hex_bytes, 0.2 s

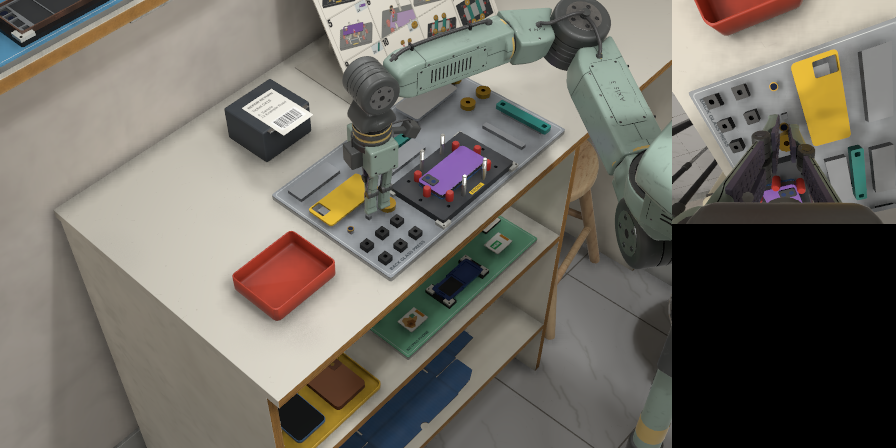R 8 1174 1149, 0 100 0, -46 0 89, 11. Base. Camera 2080, -4 73 68, 100 5 0

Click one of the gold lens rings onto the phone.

67B80F72D7F98055F5ED9800800800
